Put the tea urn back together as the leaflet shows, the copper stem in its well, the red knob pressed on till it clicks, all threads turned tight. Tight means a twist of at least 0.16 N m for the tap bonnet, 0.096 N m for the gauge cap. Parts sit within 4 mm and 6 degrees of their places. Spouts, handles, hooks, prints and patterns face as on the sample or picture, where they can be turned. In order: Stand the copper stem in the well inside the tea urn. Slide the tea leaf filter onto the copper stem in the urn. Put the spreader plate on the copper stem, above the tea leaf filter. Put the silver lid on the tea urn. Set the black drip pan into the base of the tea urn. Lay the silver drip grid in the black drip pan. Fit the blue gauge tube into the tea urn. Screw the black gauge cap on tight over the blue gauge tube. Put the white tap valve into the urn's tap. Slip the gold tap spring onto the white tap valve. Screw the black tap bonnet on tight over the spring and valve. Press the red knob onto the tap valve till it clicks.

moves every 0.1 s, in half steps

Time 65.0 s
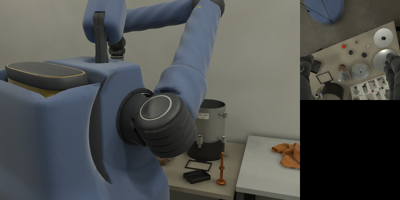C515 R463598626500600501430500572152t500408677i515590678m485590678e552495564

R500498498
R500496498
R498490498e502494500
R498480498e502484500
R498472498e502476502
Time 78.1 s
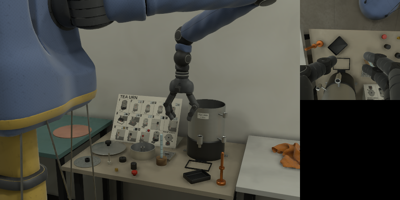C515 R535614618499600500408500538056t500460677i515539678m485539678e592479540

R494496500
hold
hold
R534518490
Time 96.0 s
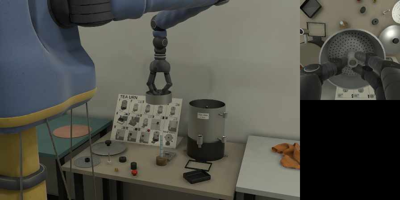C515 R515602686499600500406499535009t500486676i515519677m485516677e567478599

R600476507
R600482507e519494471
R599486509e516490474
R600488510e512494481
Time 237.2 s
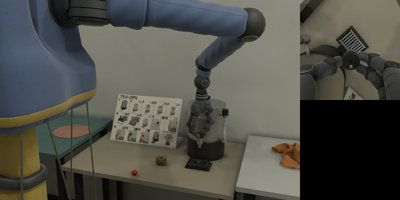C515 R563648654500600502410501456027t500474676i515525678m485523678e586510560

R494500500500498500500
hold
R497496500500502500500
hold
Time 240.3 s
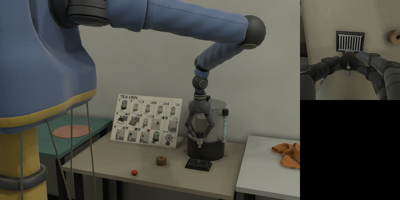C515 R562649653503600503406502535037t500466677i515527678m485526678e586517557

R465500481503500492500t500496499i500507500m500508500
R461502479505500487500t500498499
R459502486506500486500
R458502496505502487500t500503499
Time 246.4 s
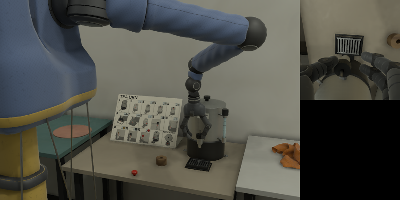C515 R557650650510599505407507535048t500463677i515533678m485533678e586518555

R462500503503502492500t500504499
R464500512502500493500
R468498522t500505499
R475496529e489502532
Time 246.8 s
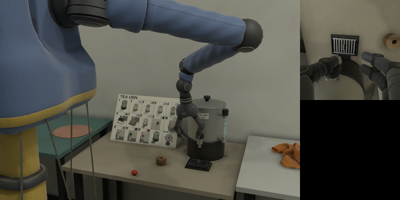C515 R550650651515599507408512537045t500465676i515533678m485533678e584520560

R485496533t500503500e491500528
R493498537e489500529
R503498533t500498501
R510498531t500497501
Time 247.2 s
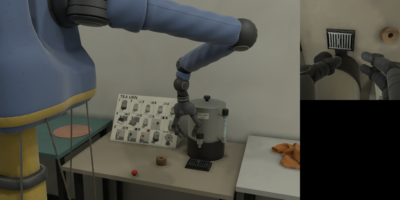C515 R548651659515599506408512536040t500470676i515533678m485533678e582520567

R516496526t500495501
R523496519t500494501
R529498511
R532498505t500493501
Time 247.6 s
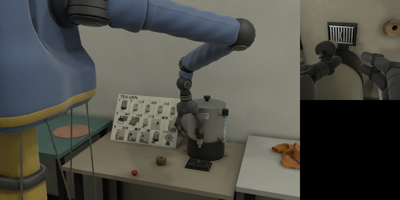C515 R553650663515599506407512536041t500470676i515533678m485533678e581520569

R528498501t500492501
R524498499t500492501
R523496492t500494501
R523496484500500503500t500497501
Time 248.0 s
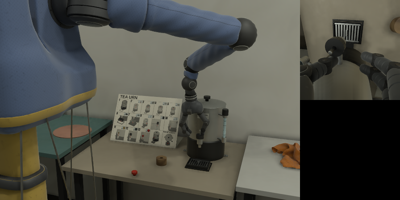C515 R559651663515599506407512536049t500462677i515533678m485533678e582519567

R521494475498500507500t500502500
R518492469497500511500
R512492464495498515500t500504499
R507494461495498518500
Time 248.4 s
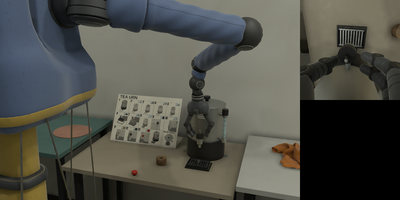C515 R563650657507600504407505535047t500464677i515533678m485533678e585518559

R504496472
R499496490498500504500
hold
hold
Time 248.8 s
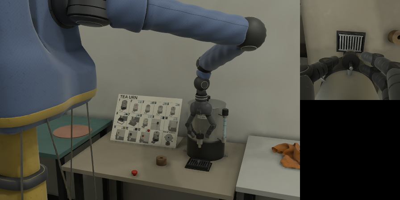C515 R563650653501600503406500535046t500465676i515533678m485533678e586518556

R497498500499458499500t500504500i500497500m500497500e500486508
R499498499499416499500t500503500i500498500m500498500
R497496500500400497500t500500501i500500501m500501500
R496496498500402497500t500505499i500495499m500496499e500476514
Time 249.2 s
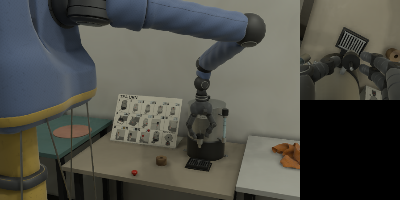C515 R564650654501600502401502486042t500467676i515532678m485531678e586515558

R497494500500426497500t500501500i500499500m500501500
R497496500499466499500t500506499i500495499m500496500
R497498500t500499501i500501501m500500501
R497498500500500500500
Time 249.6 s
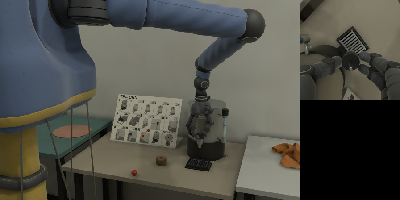C515 R563650654502600502411502454036t500471676i515529678m485530678e586511560

hold
Rt500501500i500499500m500499500
R497496497500502500500t500506500i500494500m500495500
R496496498500504500500
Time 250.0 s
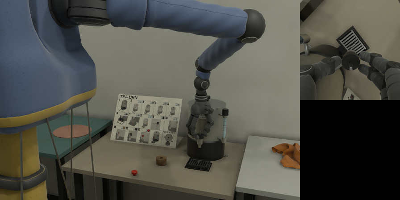C515 R563650654501600502411502455038t500469677i515530678m485530678e586512559

R497496500500516500500t500506500i500494500m500495500
R497496500500536500500t500500499i500499499m500495500
R497498500500552500500t500502499i500498499m500499500
R499498499501558501500t500511496i500491497m500493498
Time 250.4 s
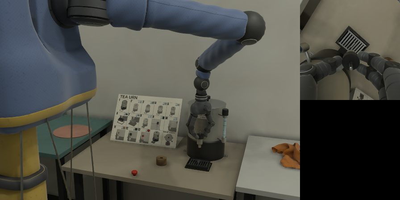C515 R563650654502600502403502477031t500472677i515526678m485526678e586514558

R499496499501558501500t500521493i500485495m500487495
R499496499501558501500t500526490i500480493m500482493e499512499
R497496500500560500500
R496496498500560500500t500523491m500483494
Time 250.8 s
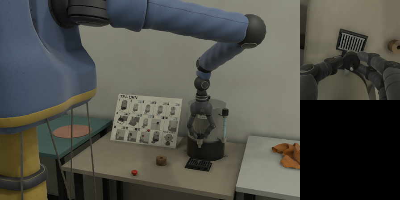C515 R564650653501600502402501521027t500475676i515525678m485525678e586516557

R496496498501560501500
R497496500501560501500
R497496500501558501500
R497496500501560501500e499510499
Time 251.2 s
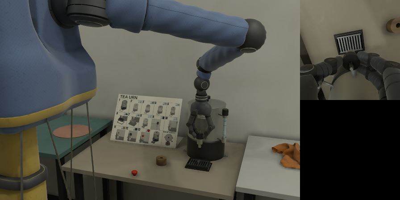C515 R564650653501600502420500561027t500475676i515524678m485525678e586520555

R497496500500550500500
R499496501500484500500
R500496503i500484495m500480494
hold
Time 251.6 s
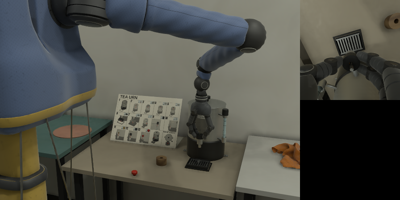C515 R563650653501600502423499564027t500475676i515523678m485525678e586520555

hold
hold
R499496501501510499500t500525490i500482494m500480493
R499496501501518499500t500526489i500481493m500479492
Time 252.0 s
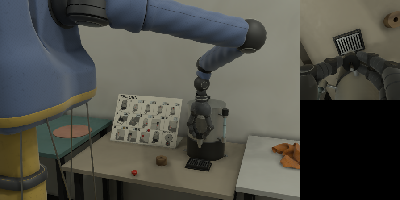C515 R563650653501600503426499568027t500475676i515523678m485526678e586520554

R499496501500514500500m500478492
Ri500481493
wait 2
R499496501500502500500t500514495i500490497m500488497
R499496499500504500500t500501500i500499500m500499500
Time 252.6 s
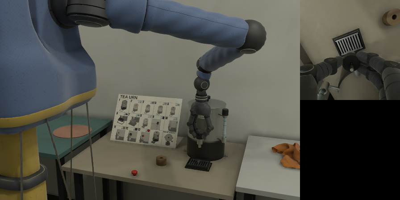C515 R563650653501600502429499571027t500475676i515522678m485526678e586521554

R499496499500506500500t500499500i500502500m500501500
Rt500498500i500503500m500502500
R499496499t500497500i500504500m500503500
R499490499t500494500i500508500m500506500
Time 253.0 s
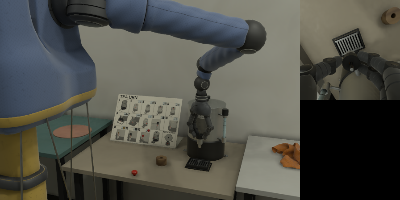C515 R563650653501600502431499573033t500472677i515526678m485529678e586521554

R499470499t500494500i500509500
R496450498i500506500m500502500
R496428498i500502500
R490420498500498500500
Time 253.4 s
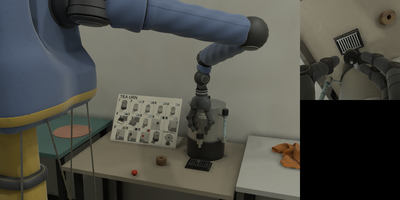C515 R563640652501600503431499573045t500466677i515533678m485533678e588517552

R462450489500494500500
R430492478497490500500
R412522473497490500500
R410532475499490499500e493524513
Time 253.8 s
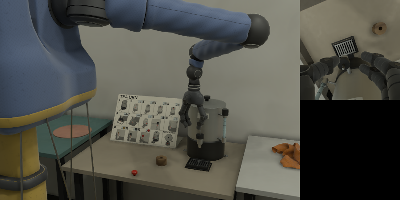C515 R551636649501600502427499568044t500466677i515533678m485532678e588516552

R410536472500490500500e491524514
R410536472499490501500e488528519
R410538472499490501500e487532521
R412538473500490500500
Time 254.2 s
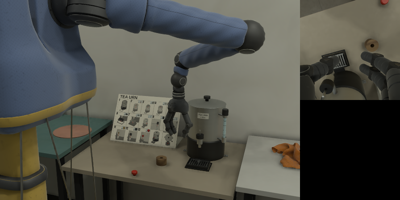C515 R532645643501600502422500563044t500466677i515533678m485532678e585522556

R412540473500490500500
R412538473499490501500
R413540472499490501500
R415540473500490500500
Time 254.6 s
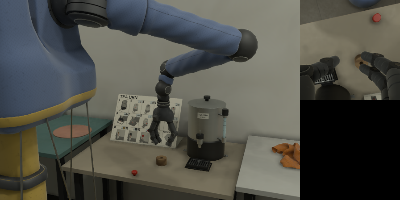C515 R514654638501600501418500557044t500466677i515533678m485532678e581530562

R413542472500490500500e476538530
R412542473500490500500
R412544473499490501500
R415544473499490501500
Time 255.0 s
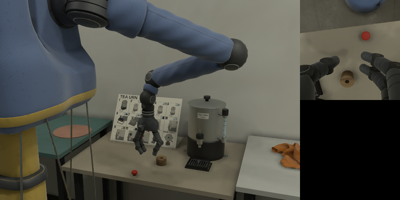C515 R495664632501600501414500550044t500466677i515533678m485532678e575540570

R420544476500492500500
R430546478500492500500
R455546484500492500500e477534513
R478542494500494500500
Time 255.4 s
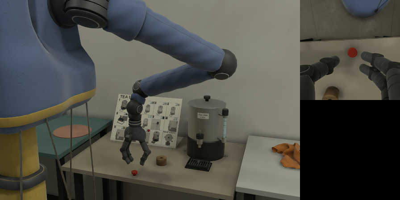C515 R481675628501600500411501545044t500466677i515533678m485532678e568549576

R492526497
R497508497
hold
hold
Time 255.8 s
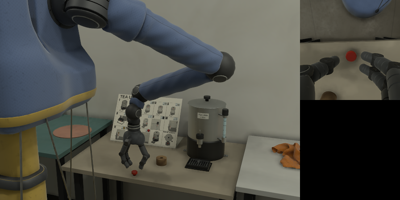C515 R481678627501600500410501544044t500466677i515533678m485532678e566551576

hold
hold
R497498500
R497498503
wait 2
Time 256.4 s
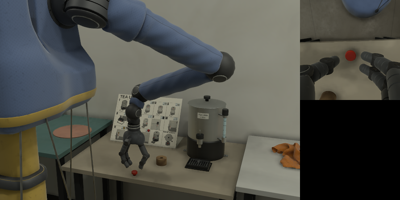C515 R481678628501600500410500544044t500466677i515533678m485532678e566551576

hold
R499520499t500506500i500495500m500494500
R499542499
R499542499t500506500i500495500m500494500
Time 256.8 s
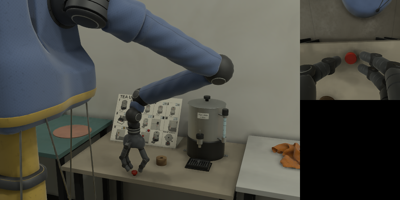C515 R481684628501600500410501544035t500470677i515529678m485528678e565554576

R499528499t500506500i500495500m500494500
R499514499t500506500i500495500m500494500
Rt500506500i500495500m500494500
Rt500506500i500495500m500494500
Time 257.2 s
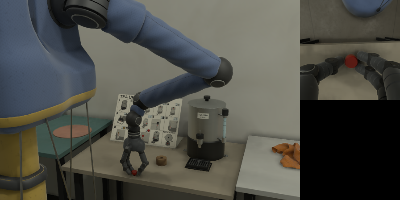C515 R481687628501600500410501544023t500477677i515524678m485522679e564556575

R497496500t500506500i500495500m500494500
Rt500500499i500495500m500499499
Rt500507497i500495498m500494497
Rt500519492i500487495m500485494
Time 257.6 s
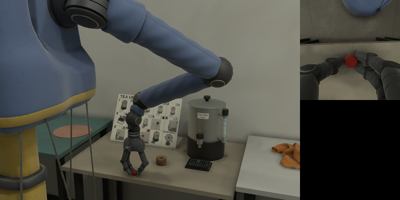C515 R481687628501600500410500544020t500478677i515521678m485520678e564556575

Rt500529486i500480491m500478491
Rt500523490i500484494m500482493
hold
R499494499
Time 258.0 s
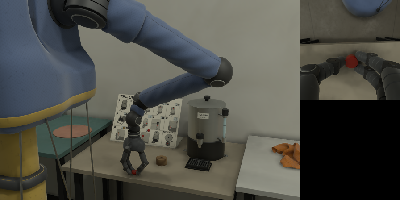C515 R481687628501600500410500544018t500480676i515521678m485520678e564556575

R499478496
R503458492e517474495
R520442484e529460484
R539434480500498500500t500523490i500483493m500481493e541448470
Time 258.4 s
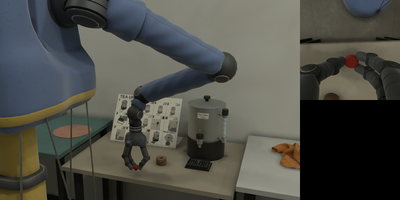C515 R484678625501600501410500544018t500480676i515521678m485520678e568551574

R560436491e545444460
R576438505499498501500t500526488i500480492m500478491
R583444515497496500500t500528486i500478491m500476490
R584446520t500528487
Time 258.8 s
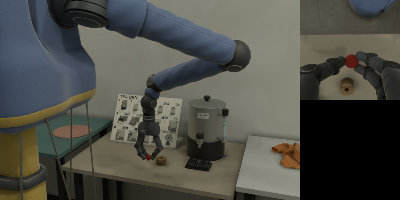C515 R501665626500600500409500541017t500480676i515521678m485520678e577539565

R584446522499498499500t500528486
R584446522500498500500
R583448524500498500500
R584446525501498499500e524448470
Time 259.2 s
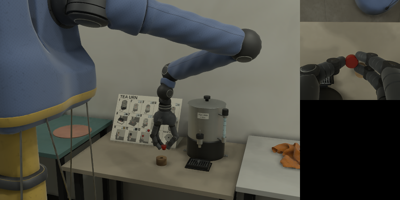C515 R517655631500600500408500540017t500480676i515521678m485520678e584529556

R583446527500498497500e521450475
R583446529499498499500
R581446531499498499500
R580448532500498500500
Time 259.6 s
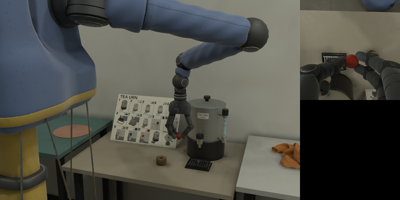C515 R538643638500600500408500538017t500480676i515521678m485520678e587519552

R580446535500496500500
R580446535
R578448539500498497500e504468504
R577454541500498497500e503468509
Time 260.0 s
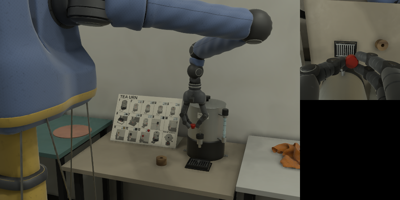C515 R556632646500600500407500537017t500480676i515521678m485520678e589512550

R566470547
R551490551501498499500
R526516542t500529486i500476490m500475490
R502532526
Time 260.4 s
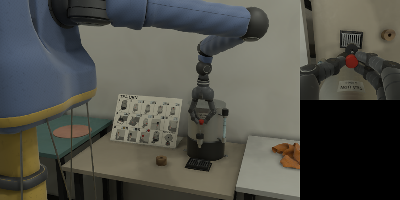C515 R565633655500600500407500536017t500480676i515521678m485520678e588510555

R493526510
hold
hold
R496496498500498500500
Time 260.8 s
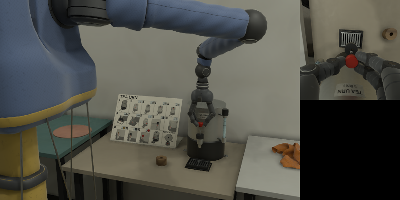C515 R565635656501600500406501535017t500480676i515521678m485520678e587512557

hold
hold
R497498497
R496498493
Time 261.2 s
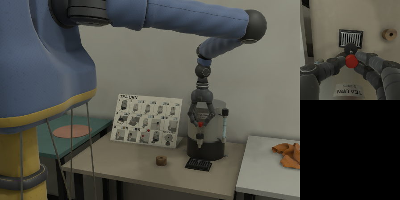C515 R565635656501600500406501535017t500480676i515521678m485520678e587512557

R496500490
R495500489
R493500490
R493500490
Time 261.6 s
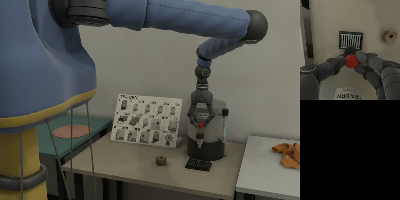C515 R564636654501600500406500535017t500480676i515521678m485520678e587512556

R496504493
R497506497
R497508500
R497508500
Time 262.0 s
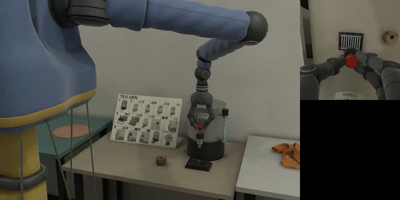C515 R564638653501600500406500535017t500480676i515521678m485520678e587513555

R497508500
R497506500
R496508498
R497506497
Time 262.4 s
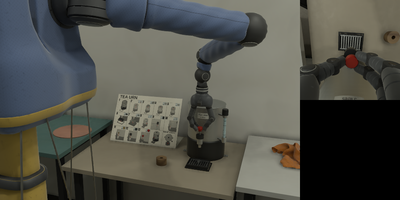C515 R564641653501600500406501535017t500480676i515521678m485520678e587515556

hold
hold
hold
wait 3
R496496498
